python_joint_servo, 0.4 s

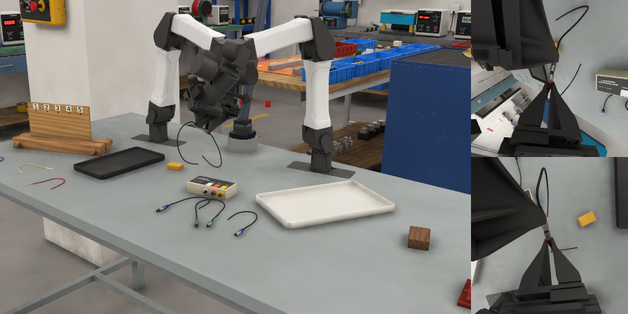R joints 75 13 95 65 114 -98, 258 24 136, 42 1 -91, -13 -99 -7, 9. L joints 33 4 100 49 57 11, 299 25 161, 3 -67 -74, 51 65 -57, 9. Camera 1588 839 564, -83 -45 -31, -48 88 1
right.servo_j([1.312, 0.222, 1.659, 1.127, 1.988, -1.713])
right.gripper.move(0.009)
left.servo_j([0.573, 0.070, 1.740, 0.851, 0.987, 0.199])
left.gripper.move(0.009)

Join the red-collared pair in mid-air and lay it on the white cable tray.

right.servo_j([1.304, 0.222, 1.657, 1.114, 1.987, -1.708])
right.gripper.move(0.000)
left.servo_j([0.573, 0.070, 1.746, 0.853, 0.985, 0.177])
left.gripper.move(0.000)
